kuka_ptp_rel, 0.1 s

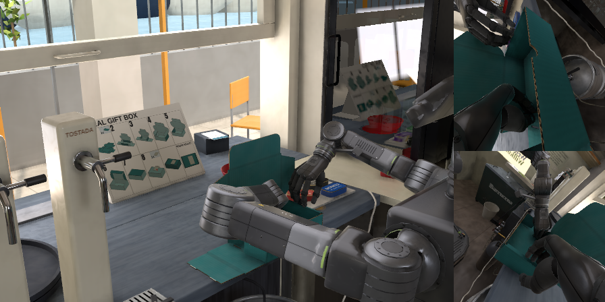R joints 70 38 -46 60 104 -94 -71, 543 -244 86, 2 16 -99, 0 99 16, 33, tips 15 23 124, 22 72 125, 4 70 124, -13 72 122, -28 73 109. L joints 97 14 -110 85 56 -44 19, 578 -27 24, 43 26 -86, -47 88 3, 0, tips 12 -40 124, 21 -52 124, 8 -52 124, -10 -43 56, -22 -41 51. Torso joints 380. Base. Camera -378 930 729, 70 -64 -31, -68 -73 -2

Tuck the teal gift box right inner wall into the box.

R: PTP_REL {A1 0.68, A2 -0.13, A3 0.07, A4 -0.10, A5 0.04, A6 -0.46, A7 0.49}
R: GRIP(33.7)
L: PTP_REL {A1 0.18, A2 0.09, A3 0.08, A4 0.22, A5 0.12, A6 -0.15, A7 0.00}
L: SET_thumb({thumb_x -1.4, thumb_y 13.1, thumb_z 8.0})
L: SET_index({index_x 1.5, index_y -6.7, index_z 3.9})
L: SET_middle({middle_x 1.0, middle_y -6.0, middle_z 4.0})
